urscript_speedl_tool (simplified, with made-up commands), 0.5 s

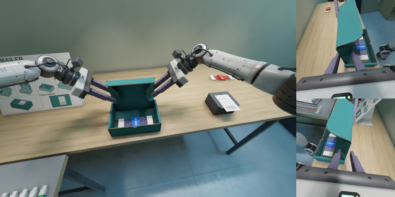R 28 390 430, -70 71 -7, -13 -3 99, 36. L -167 391 397, 69 71 17, 20 4 -98, 46. Base. Head 1 46. Camera 1315, 0 72 70, 100 0 0

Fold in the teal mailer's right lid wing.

right: speedl(in_tool([0.000, -0.019, -0.001, 0.00, 0.00, -0.01]), a=5)
right: rq_move(152)
left: speedl(in_tool([0.000, 0.020, -0.001, 0.00, 0.00, 0.00]), a=5)
left: rq_move(152)
set_base([0.000, 0.000, 0.000])
set_head([0.00, 0.00])
